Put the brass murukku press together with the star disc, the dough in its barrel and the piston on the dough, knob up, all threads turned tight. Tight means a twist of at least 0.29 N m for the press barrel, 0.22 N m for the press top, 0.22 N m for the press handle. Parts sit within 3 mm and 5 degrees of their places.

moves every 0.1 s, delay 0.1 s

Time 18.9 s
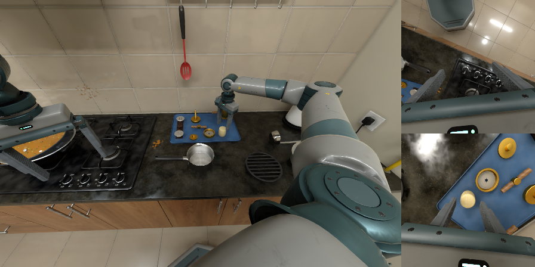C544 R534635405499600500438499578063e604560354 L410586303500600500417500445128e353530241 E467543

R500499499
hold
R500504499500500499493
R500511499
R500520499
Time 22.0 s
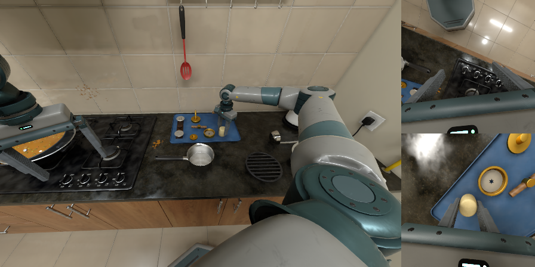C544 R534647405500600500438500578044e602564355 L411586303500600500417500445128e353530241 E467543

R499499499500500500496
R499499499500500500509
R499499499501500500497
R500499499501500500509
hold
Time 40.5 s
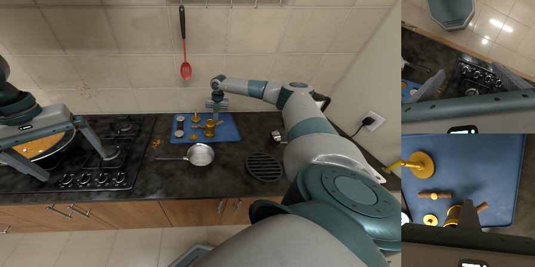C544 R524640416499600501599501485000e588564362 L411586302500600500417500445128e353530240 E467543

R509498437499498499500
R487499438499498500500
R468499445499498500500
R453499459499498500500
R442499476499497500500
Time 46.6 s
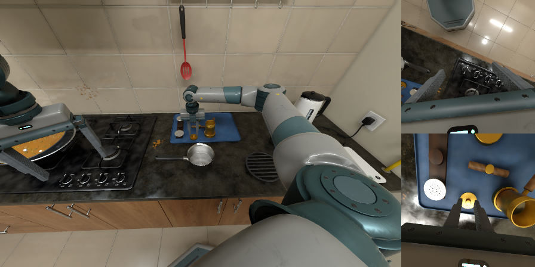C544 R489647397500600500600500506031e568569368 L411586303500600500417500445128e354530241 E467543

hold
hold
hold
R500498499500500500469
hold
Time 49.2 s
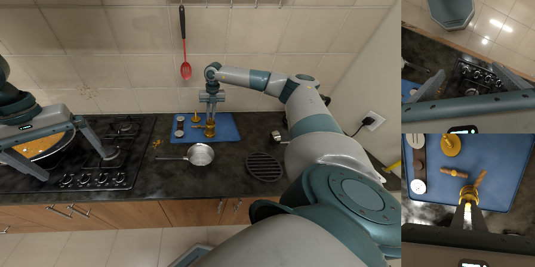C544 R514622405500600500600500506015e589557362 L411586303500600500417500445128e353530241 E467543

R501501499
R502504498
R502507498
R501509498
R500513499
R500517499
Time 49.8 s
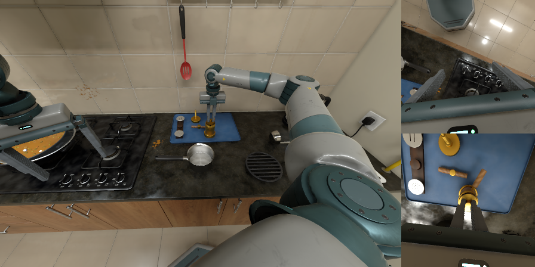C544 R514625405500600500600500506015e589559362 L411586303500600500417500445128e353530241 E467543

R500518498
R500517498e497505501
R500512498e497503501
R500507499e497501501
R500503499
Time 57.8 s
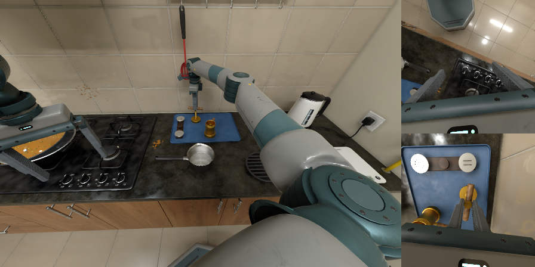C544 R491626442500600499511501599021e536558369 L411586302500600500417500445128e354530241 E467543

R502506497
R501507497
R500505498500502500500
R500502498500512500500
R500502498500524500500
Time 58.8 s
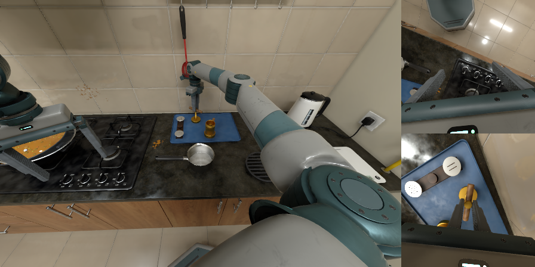C544 R491629442500600500568500574021e537560370 L411586303500600500417500445128e353530241 E467543

R500502498500558500500
R500502498500558500500
R500502498500558500500
R500502498500558500500
R500502498500555500500
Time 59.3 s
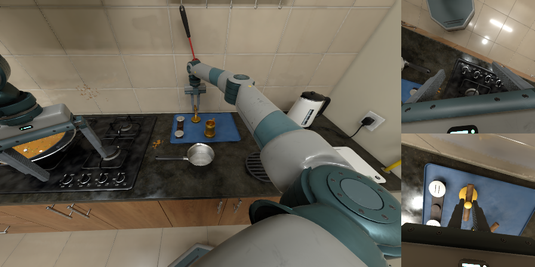C544 R491629442500600500600500497021e537560370 L411586303500600500417500445128e354530241 E467543

R500502498500539501500
hold
hold
R500502498500502500500
hold
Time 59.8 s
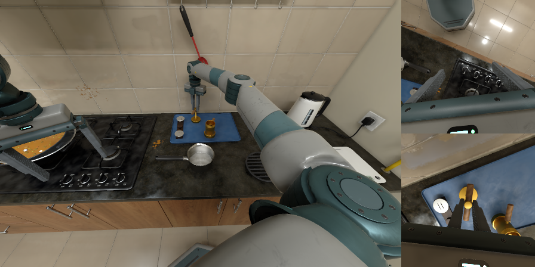C544 R491629442499600500590501456021e538560370 L411586303500600500417500445128e353530241 E467543

hold
R500499497 L509502511503504500464
R500497496 L518505524507509500500
R500495493 L529509538511513500500
R501494489 L535512544513516499500
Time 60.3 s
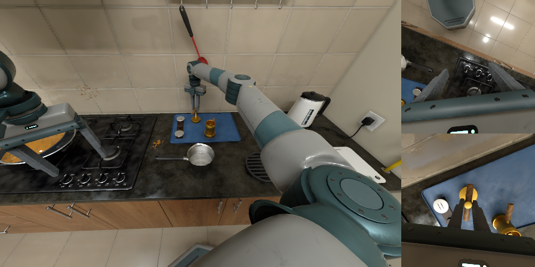C544 R491629442500600501590501456021e539560370 L413587306500600503414502448093e355531243 E467543

R501493485 L539515548514517499500
R501493482 L540516549514517499500e518515534
R500493479 L541517550515517499500
R501493477 L542518550515517499500
R501491475e519494500 L543519548515517499500
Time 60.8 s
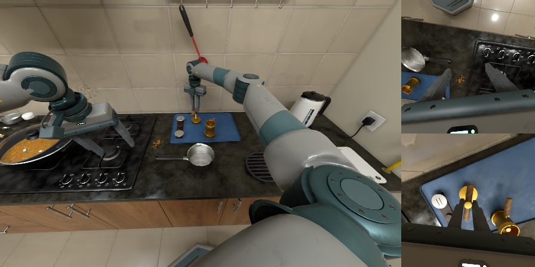C544 R491628436500600501590501456021e547559370 L429593326504598521405510472092e362536257 E467543

R500489474 L544520547515517499500
R500484474 L545520546515517499500
R500480475 L546521545514516499500
R502472480499502500500 L547521544514516499500
R505466483499504500500 L548522542514516499500
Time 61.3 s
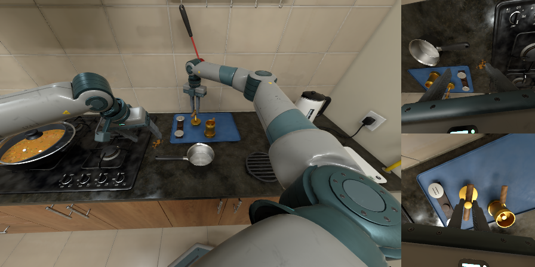C544 R491623426500600501590501456021e557556369 L448602347513592538401514499092e371546271 E467543

R512458480500505500500 L549522541515517499500
R518452474500505500500 L549522539515516499500
R526451466500506500500 L550522538515516499500
R530454461499506500500 L551523536515516499500
R534462457499506500500 L551524535514517500500
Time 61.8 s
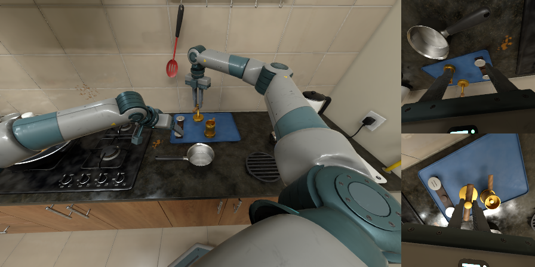C544 R497607417500600501587501450021e567549368 L469612366525583551404513525092e383558282 E467543

R534473455499506500500 L552525534514517500500
R529493462499506500500 L552525533515517499500
R520510471499505500500 L552526532515516499500
R511514483 L550527532514515499500
L546529531512514499500
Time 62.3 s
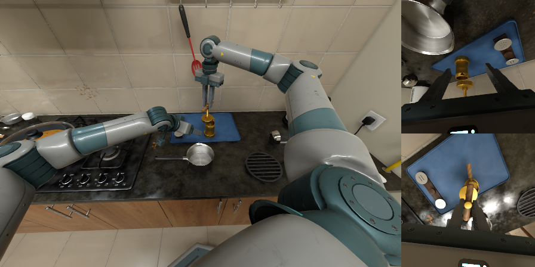C544 R509599401499600501582501442021e585547363 L491623381539571558414506550092e397571290 E467543

R501501497500501500500 L536529529508509499500
L525527526
L514518517
hold
L500502501501500500500
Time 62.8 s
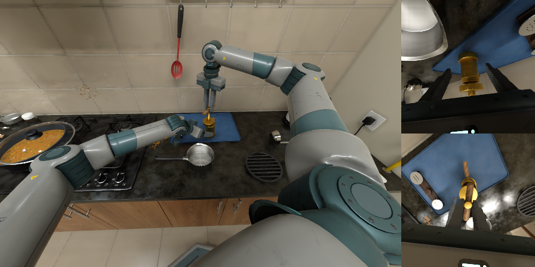C544 R511601399499600500581501441021e587548362 L506635394547565560421501561092e413580295 E467543

hold
hold
hold
hold
hold
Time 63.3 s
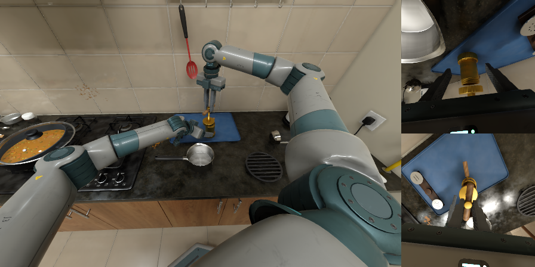C544 R511601399499600500581501441021e587548362 L506635394547564560421500562092e413580295 E467543

R500497499 L499498497
L499497496
hold
hold
hold
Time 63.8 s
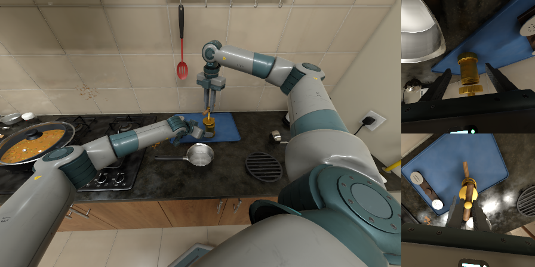C544 R511601400499600500581501441021e587548362 L506635394547564560421500561092e412580295 E467543

hold
hold
hold
hold
hold
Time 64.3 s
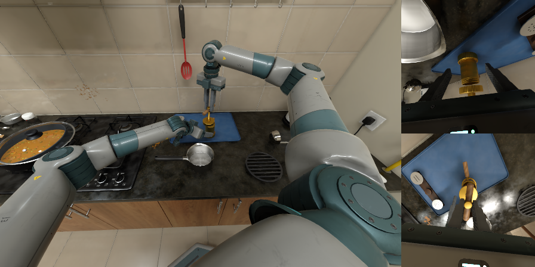C544 R511601400499600500581501441021e587548362 L506635394547564560421500561092e412580295 E467543

hold
hold
hold
hold
hold
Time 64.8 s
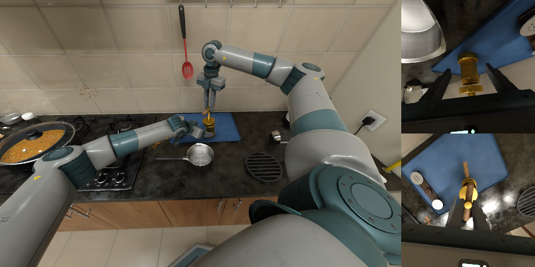C544 R511601400499600500581501441021e587548362 L506635394547564560421500561092e412580295 E467543

hold
hold
hold
hold
hold
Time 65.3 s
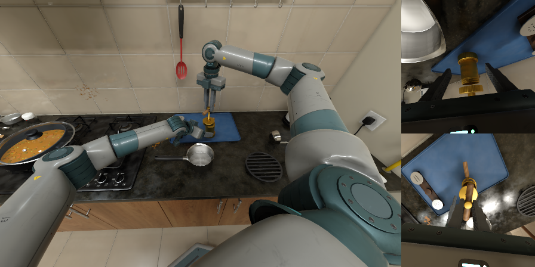C544 R511601400499600500581501441021e587548362 L506635394547564560421500561092e412580295 E467543

hold
hold
hold
hold
hold
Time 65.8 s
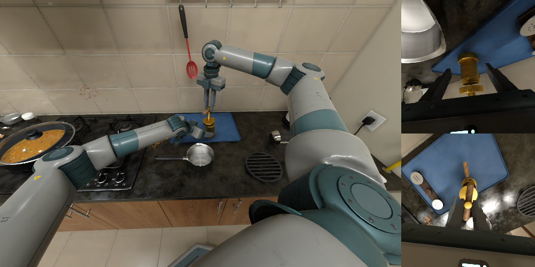C544 R511601400499600500581501441021e587548362 L506635394547564560421500561092e412580295 E467543

hold
hold
hold
hold
hold
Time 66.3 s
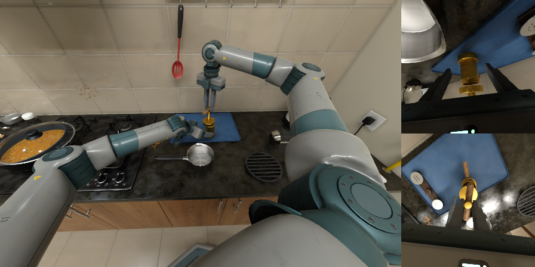C544 R511601400499600500581501441021e587548362 L506635394547564560421500561092e412580295 E467543

hold
hold
hold
hold
hold
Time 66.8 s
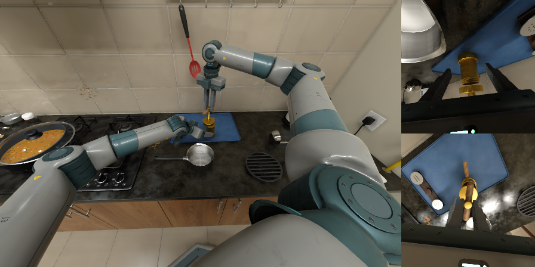C544 R511601400499600500581501441021e587548362 L506635394547564560421500561092e412580295 E467543

R506500506 L505506505
R511502512 L510513512499499501500
R511503512 L515518517498499502500
R506502506 L516518518498499502500
R501502501 L515518518498500502500
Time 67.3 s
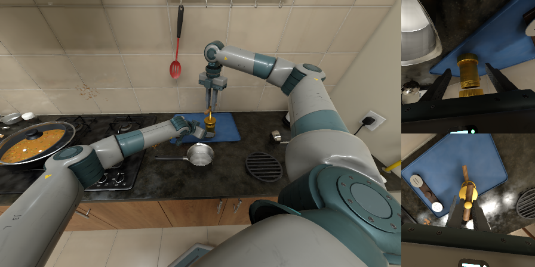C544 R513602403499600500581501441021e588549362 L509639397546566560421500561092e419581297 E467543

R499503498 L513518516498500502500
R499504497500500499500 L510515513
R500504498 L508511509
R500503498 L505505505
R500502498500502500500
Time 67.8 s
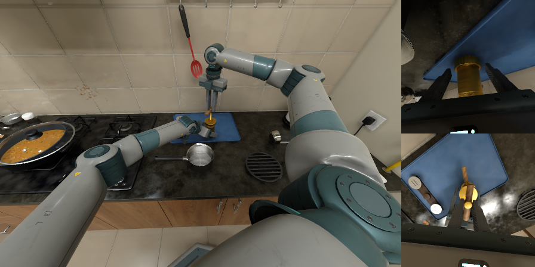C544 R514605404500600500581500441021e587550362 L515647405545568558421500561092e434584299 E467543

R500500498500511500500
R499500498500523500500
R499500498500535500500e498499501
R499500498500543500500
R499500497500547500500
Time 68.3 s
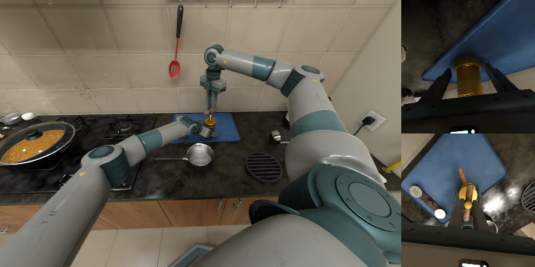C544 R514606404500600500561500421021e587550362 L515648406545568558421500561092e434584299 E467543

R499500497500546500500
R499500497500533500500
hold
hold
hold
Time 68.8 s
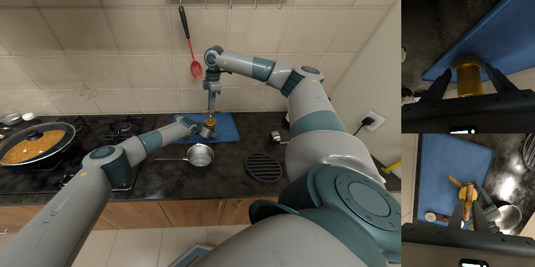C544 R514606404500600501517501401021e587551362 L515648406545568558421500561092e434584299 E467543

hold
hold
hold
hold
hold
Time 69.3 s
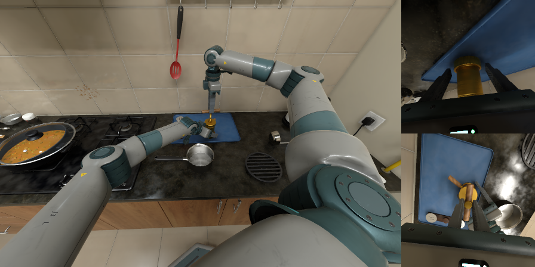C544 R514606404500600501516501401021e587551362 L515648406545568558421500561092e434584299 E467543

R500501497500500500540 L499499498500500500460
R499501497500500500540 L499499498500500500460
R499501497500500500540 L500499497500500500460
R500501497499500500540 L499498498500500500490
R500501498499500500540 L499498498500500500490
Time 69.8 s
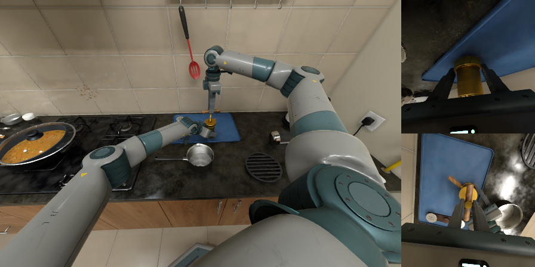C544 R513607404500600501516501401021e587551362 L515648406545568558421500561071e434584299 E467543

R500501497499500500540 L499498498501500500490
R499499498500500500540
R499498498500500500540
R499498498500500500540
R500498498500500500519
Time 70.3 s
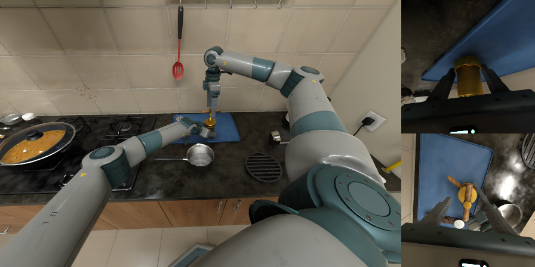C544 R513607404500600500516500401101e587551362 L515648405545568558421500561071e434584299 E467543

hold
hold
R501500495
R503504486
R511506482500497500500
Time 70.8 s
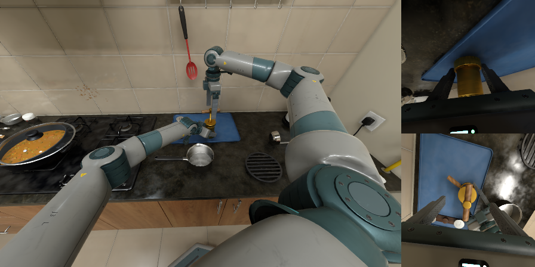C544 R514607403500600500516500401120e588551362 L515648405545568558421500561071e434584299 E467543

R525505485500491500500
R539502486500484500500
R548500478500480500500
R540499462500479500500
R519498443500479500500e533499479
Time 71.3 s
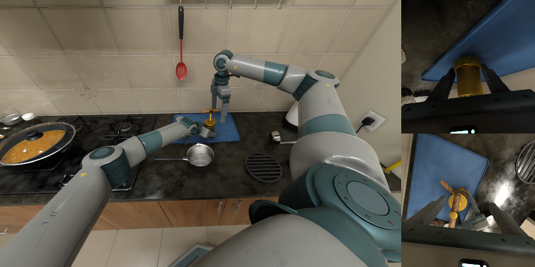C544 R525609397500600500531500405120e600553356 L515648405545568558421500561071e434584299 E467543

R488498444500479500500
R456499466499479500500
R444499504499479500500
R454500546499479499500 L499499498
R488500569500479500500
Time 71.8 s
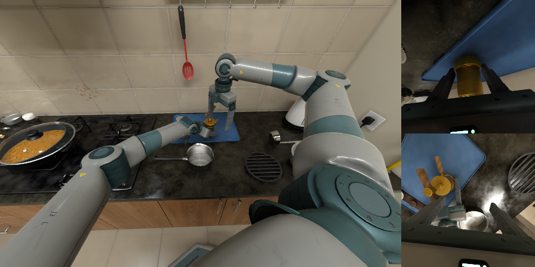C544 R519609382500600501559501419120e600551356 L515648406545568558421500561071e434584300 E467543

R532500570500479500500e496500502
R565500545501479501500
R579499505502479501500
R562499467502479500500
R523498443501479499500
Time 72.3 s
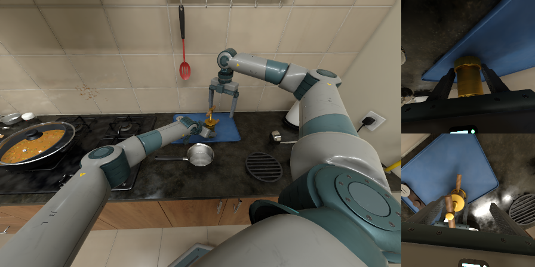C544 R531609404499600499581500442121e601552355 L515648405545568558421500561071e434584299 E467543

R480498448500479499500
R445499475500479499500
R437500515499479500500e446495533
R453500555499479500500
R489500575500479500500
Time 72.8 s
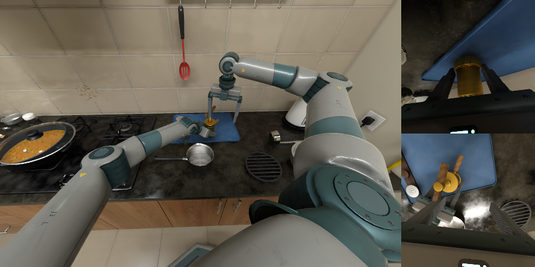C544 R524609391500600501595500470120e601552355 L515648406545568558421500561071e434584300 E467543

R532499571501479500500
R561499542501480500500
R570499500501480501500
R550499464501479501500
R510499443501479500500
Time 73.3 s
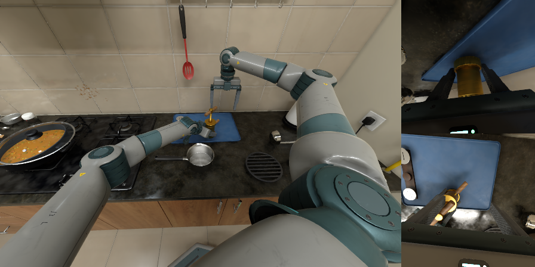C544 R537610411500600499600500504121e604553353 L515648405545568558421500561071e434584299 E467543

R467498451501479499500e498498501
R435499482500479499500
R430499521499479500500
R450500556499480500500
R484500572500480500500
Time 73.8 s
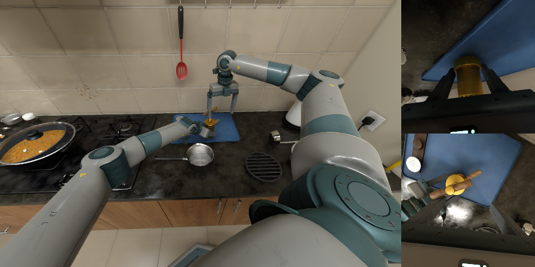C544 R521610404500600500594500535120e591552361 L515648406545568558421500561071e434584299 E467543

R526500566501480500500
R554499541501480501500
R562499499502480501500
R545498463502480500500e553500475
R503498442502479500500
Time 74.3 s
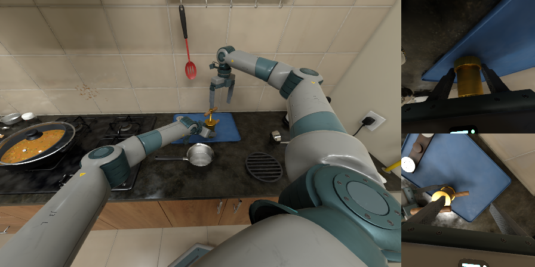C544 R532610422500600499581501559121e590552361 L515648405545568558421500561071e434584299 E467543

R462498447501479500500
R430500478499479500500
R423500514499479499500
R444500547499480500500
R474500564500481500500
